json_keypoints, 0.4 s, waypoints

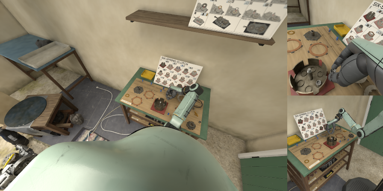R 602 30 123, -28 28 -92, 75 66 -3, 6, tips 19 41 149, 21 72 151, 7 61 108, -16 56 98. Base. Camera 56 20 834, 53 25 -81, 43 -90 0
{"arm": {"points": [635.9, -3.0, 232.7, 591.9, 21.6, 123.0, 611.7, 39.1, 122.2], "thumb": [19.0, 41.2, 149.0], "index": [21.2, 71.9, 150.7], "middle": [6.8, 61.5, 108.2], "ring": [-15.8, 56.1, 98.1]}, "base": [0.0, 0.0, 0.000]}

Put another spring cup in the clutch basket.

{"arm": {"points": [571.7, 46.8, 245.8, 534.0, 79.9, 136.4, 550.8, 90.8, 135.7], "thumb": [19.9, 47.3, 147.4], "index": [22.1, 65.7, 149.0], "middle": [6.7, 61.6, 108.4], "ring": [-15.8, 56.2, 98.3]}, "base": [0.1, 0.1, 0.000]}
